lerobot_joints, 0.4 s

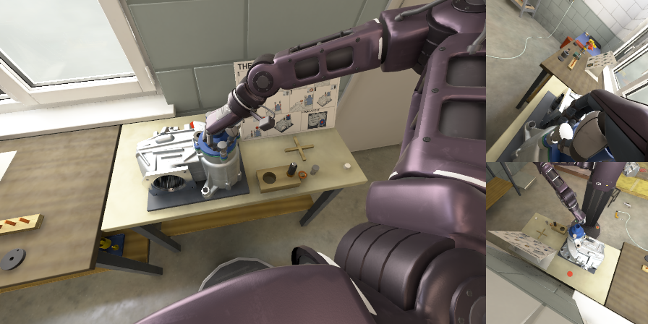R joints 117 49 -127 119 114 -33 -25, 420 -83 962, -1 0 -100, 23 97 0, 16, tips 6 25 103, 20 51 104, 5 56 104, -9 36 47, -18 35 43. Torso joints 641. Base. Head -20 57. Camera 115 -27 1349, 52 -19 -83, -34 -94 0
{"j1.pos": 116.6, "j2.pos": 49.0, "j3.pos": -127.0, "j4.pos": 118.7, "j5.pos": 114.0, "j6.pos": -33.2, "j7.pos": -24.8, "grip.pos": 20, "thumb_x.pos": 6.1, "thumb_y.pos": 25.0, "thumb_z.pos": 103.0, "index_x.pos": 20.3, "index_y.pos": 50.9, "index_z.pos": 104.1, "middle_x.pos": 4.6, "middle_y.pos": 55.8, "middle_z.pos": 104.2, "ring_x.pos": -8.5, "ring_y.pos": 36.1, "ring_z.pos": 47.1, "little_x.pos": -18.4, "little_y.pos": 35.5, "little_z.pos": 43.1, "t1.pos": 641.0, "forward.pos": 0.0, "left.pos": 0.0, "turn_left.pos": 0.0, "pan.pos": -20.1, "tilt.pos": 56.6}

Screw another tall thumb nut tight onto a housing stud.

{"j1.pos": 105.3, "j2.pos": 48.1, "j3.pos": -112.8, "j4.pos": 109.2, "j5.pos": 125.5, "j6.pos": -50.3, "j7.pos": -53.5, "grip.pos": 32, "thumb_x.pos": 4.6, "thumb_y.pos": 20.5, "thumb_z.pos": 102.2, "index_x.pos": 20.0, "index_y.pos": 55.1, "index_z.pos": 104.2, "middle_x.pos": 4.6, "middle_y.pos": 60.5, "middle_z.pos": 104.3, "ring_x.pos": -9.0, "ring_y.pos": 35.7, "ring_z.pos": 46.6, "little_x.pos": -17.9, "little_y.pos": 35.0, "little_z.pos": 43.1, "t1.pos": 642.1, "forward.pos": 0.2, "left.pos": 0.1, "turn_left.pos": 0.0, "pan.pos": -20.1, "tilt.pos": 56.6}
